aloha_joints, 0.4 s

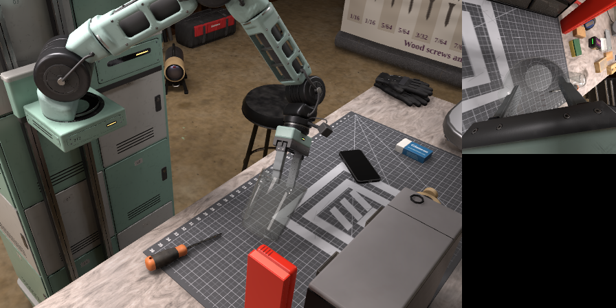R joints -53 55 -8 91 -37 59 68, 658 156 148, 27 -61 -74, 0 -77 63, 74. Torso joints 822. Camera 1117 -527 819, -55 59 -59, 72 69 2
[-0.931, 0.962, -0.148, 1.580, -0.640, 1.034, 1.187, 0.67, 0.822]

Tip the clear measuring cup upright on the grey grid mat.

[-0.800, 0.787, -0.114, 1.834, -0.670, 0.703, 1.222, 0.55, 0.821]
